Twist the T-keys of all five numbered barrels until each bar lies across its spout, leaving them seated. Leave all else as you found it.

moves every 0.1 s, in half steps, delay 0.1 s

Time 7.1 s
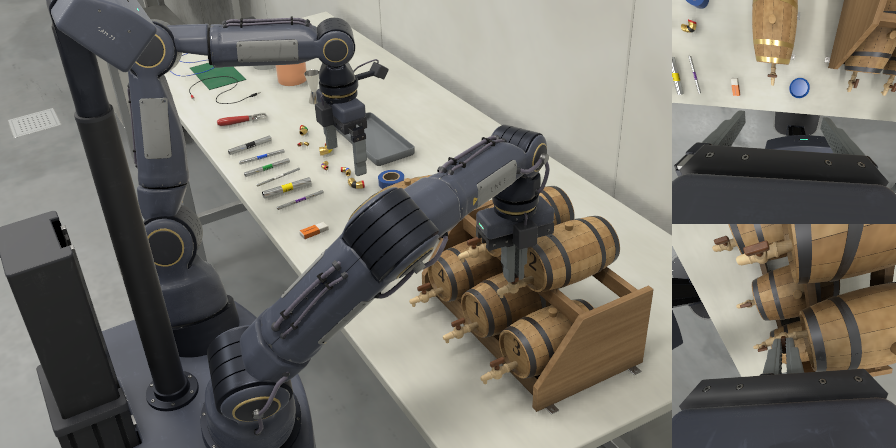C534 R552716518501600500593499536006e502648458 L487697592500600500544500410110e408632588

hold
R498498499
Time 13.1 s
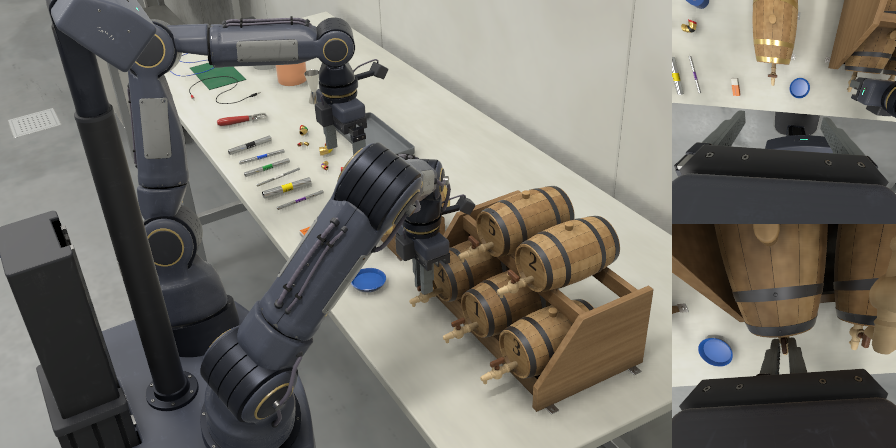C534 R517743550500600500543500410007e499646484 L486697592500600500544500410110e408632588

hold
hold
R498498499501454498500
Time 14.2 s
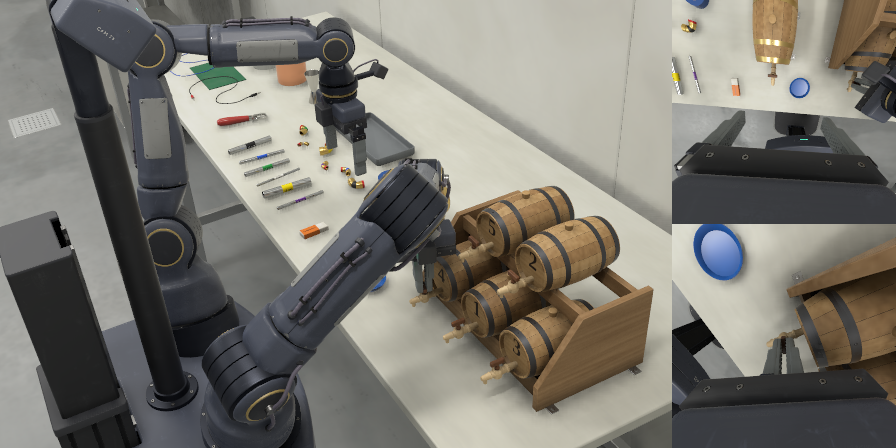C534 R518743550500600500598500521006e508652479 L486697592500600500544500410110e408632588

hold
R498506499500496500500
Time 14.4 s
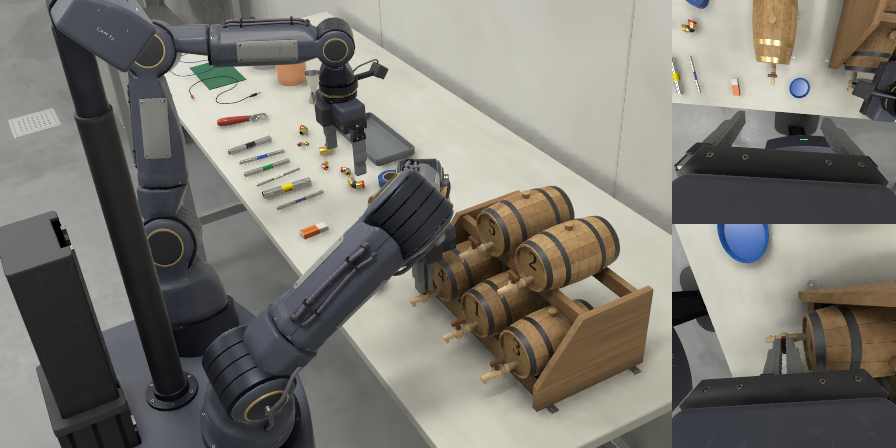C534 R518743550500600500590500544006e509654478 L486697592500600500544500410110e408632588

hold
hold
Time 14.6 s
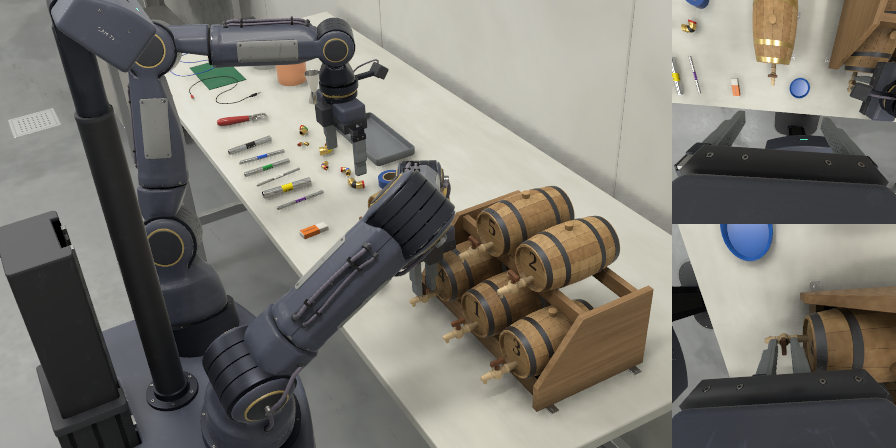C534 R518744550500600500589500545018e509654478 L487697592500600500544500410110e408632588

hold
hold
R498472495500520500500e494490490
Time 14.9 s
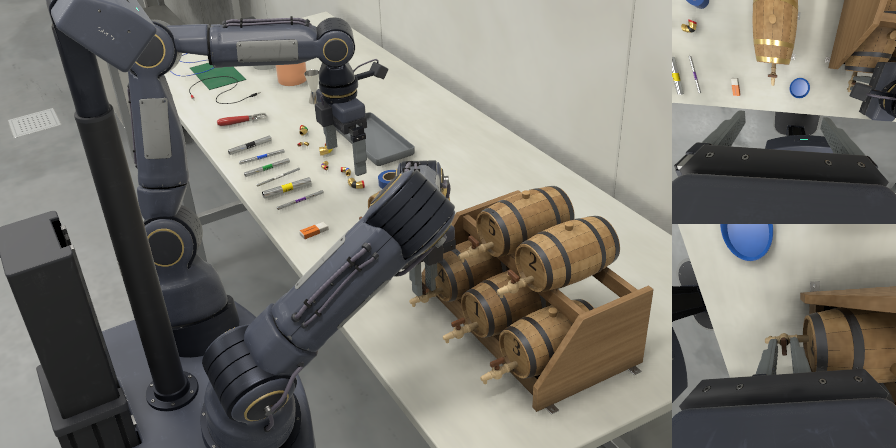C534 R518744550500600500589500545018e509654478 L486697592500600500544500410110e408632588

R499450484500544500500e480476477
R503450453500574500500
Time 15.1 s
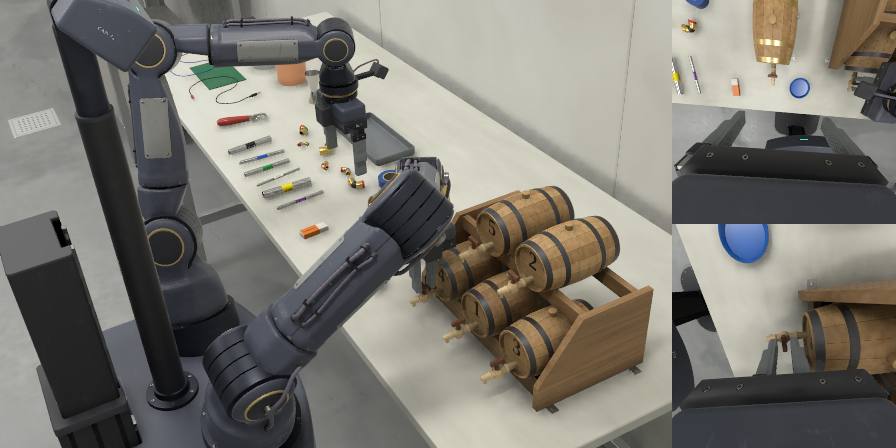C534 R518741549500600500593500537018e509653478 L487697592500600500544500410110e408632588

R509466420500598500500
R526480404500612500500
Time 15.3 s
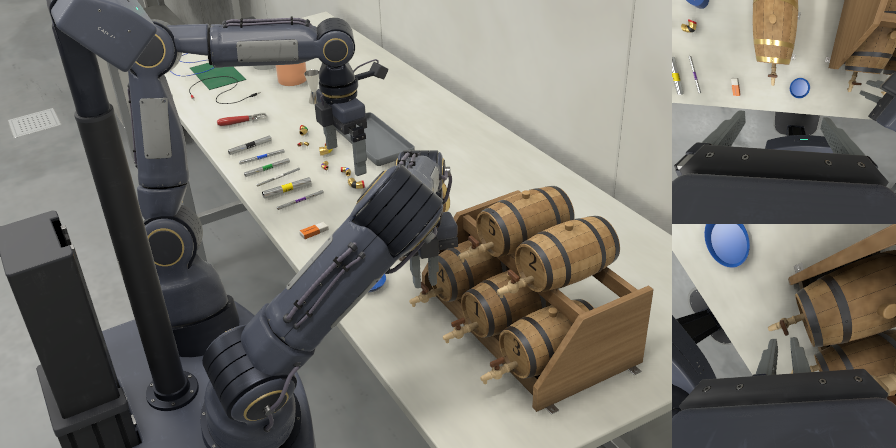C534 R518736543500600500600500507018e505649473 L486697592500600500544500410110e408632588

R539492404500618500500
R546502422500620500500
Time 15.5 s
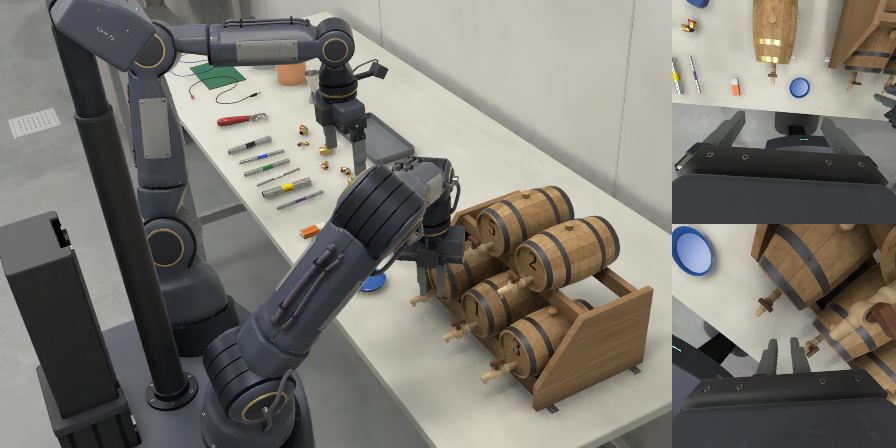C534 R521734533500600500594500467018e499644467 L486697592500600500544500410110e408632588

R546510445500614500500
R533522473500586500500
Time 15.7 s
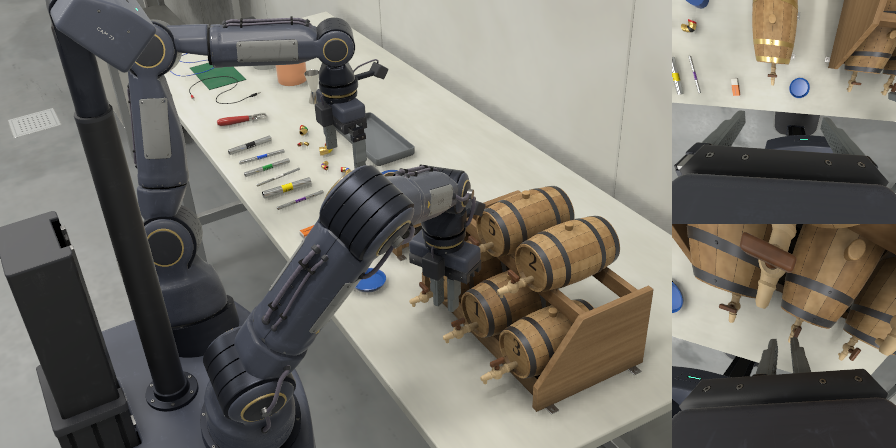C534 R526735525500600500571500430018e495642463 L486697592500600500544500410110e408632588

R516532494500552500500
R504534502500524500500
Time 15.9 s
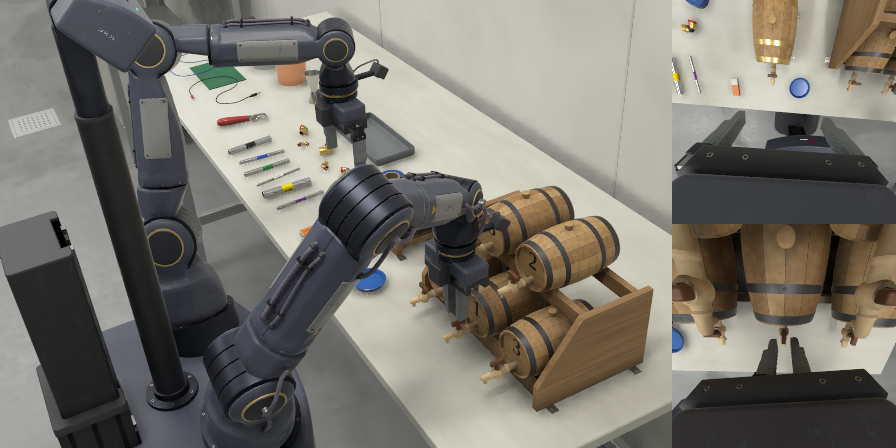C534 R530738523500600500549500413018e495642463 L487697592500600500544500410110e408632588

R500530500500508500482e519512507
R498516499
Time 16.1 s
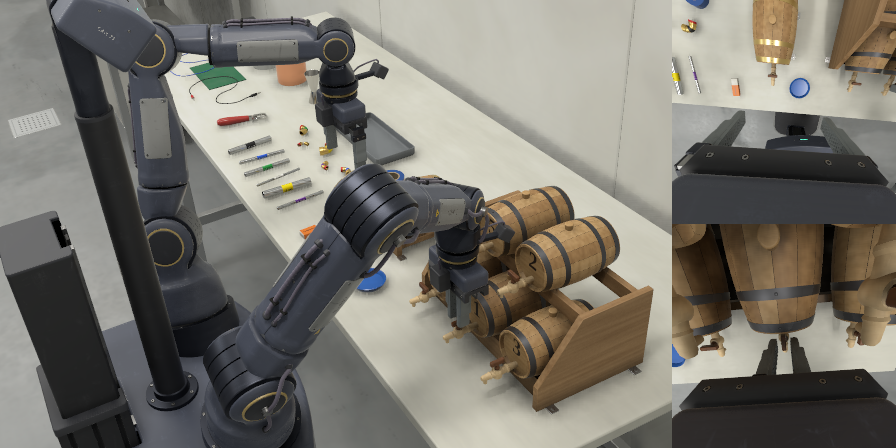C534 R530742524500600500543500410018e497643464 L487697592500600500544500410110e408632588

hold
hold
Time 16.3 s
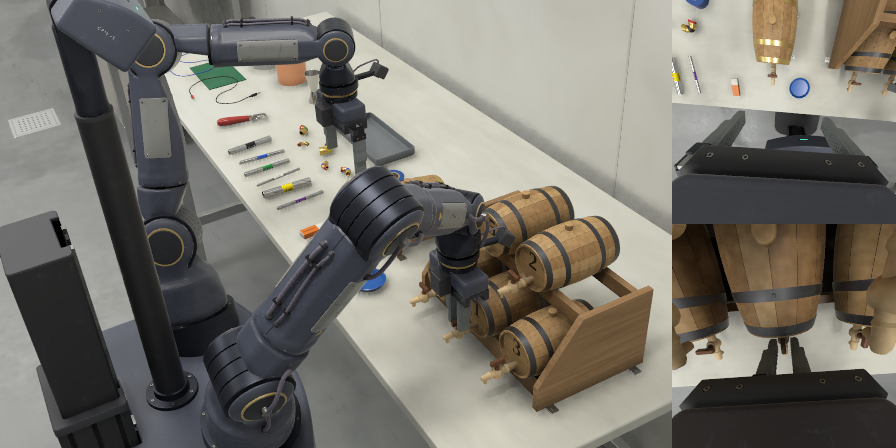C534 R530743524500600501543501410008e498643464 L487697592500600500544500410110e408631588

hold
hold
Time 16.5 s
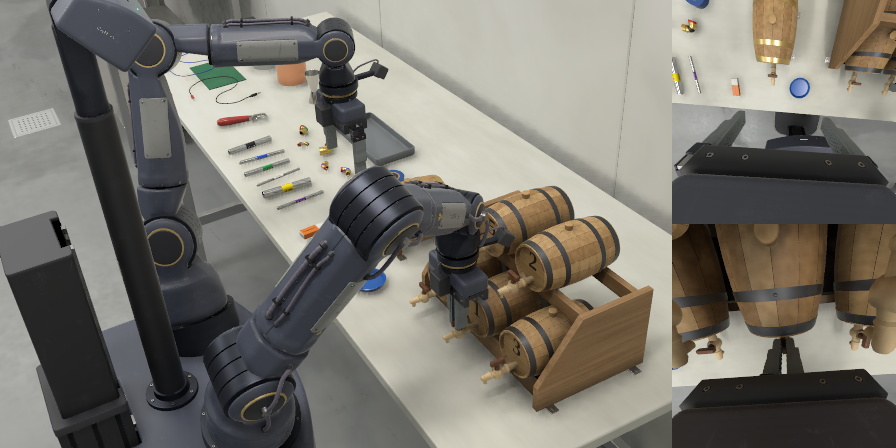C534 R530743524500600501543501410006e498643464 L486697592500600500544500410110e408631588

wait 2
R498500499500454500500
R498500499500408500500
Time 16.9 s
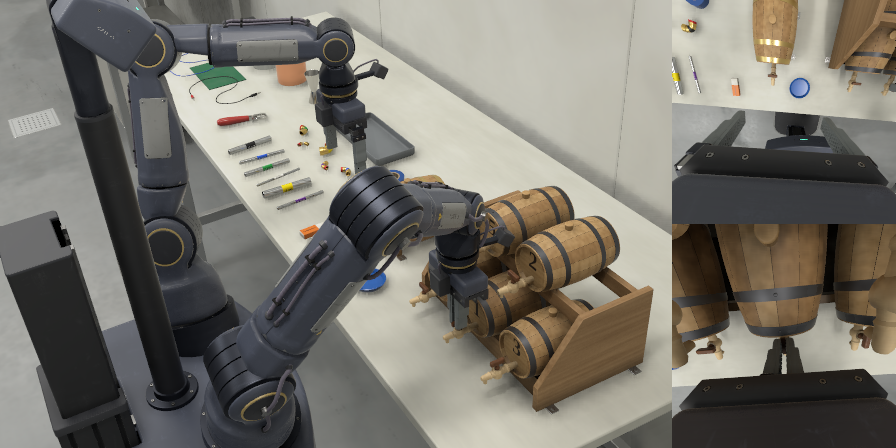C534 R530743524500600501546501411006e498643464 L486697592500600500544500410110e408631588

R498502499500388500500
R498502499500388500500
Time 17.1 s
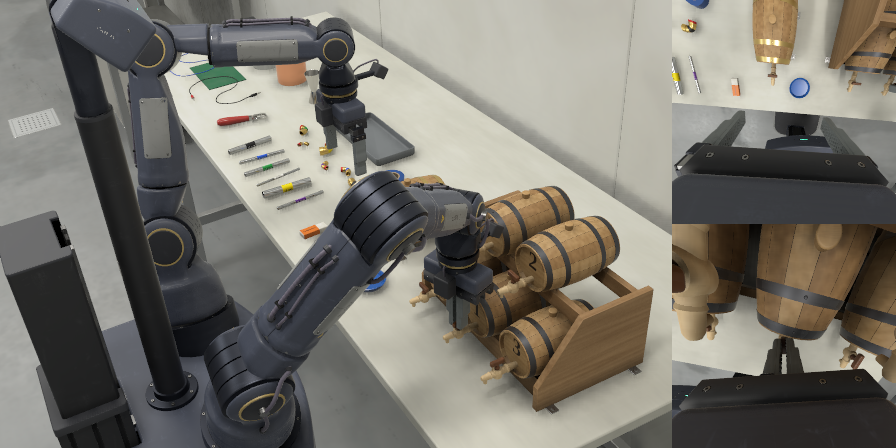C534 R530743524500600501577501436006e499645463 L486697592500600500544500410110e408631588

R498504499501386498500
R498504499501384498500e523522480
